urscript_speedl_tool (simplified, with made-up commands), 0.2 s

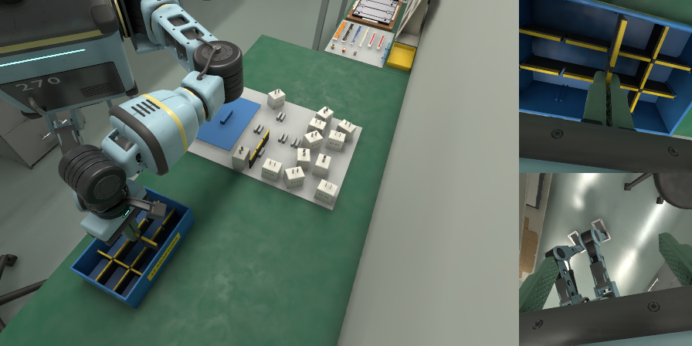R -676 425 374, 0 100 0, -98 0 -18, 110. L -231 596 269, 0 100 0, -43 0 -90, 2. Base. Camera 682, 4 81 59, 100 -5 0

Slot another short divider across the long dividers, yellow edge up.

right: speedl(in_tool([0.000, 0.000, 0.000, 0.00, 0.00, 0.00]), a=5)
right: rq_move(0)
left: speedl(in_tool([0.002, -0.001, 0.037, 0.00, 0.00, -0.05]), a=5)
left: rq_move(254)
set_base([0.000, 0.000, 0.00])
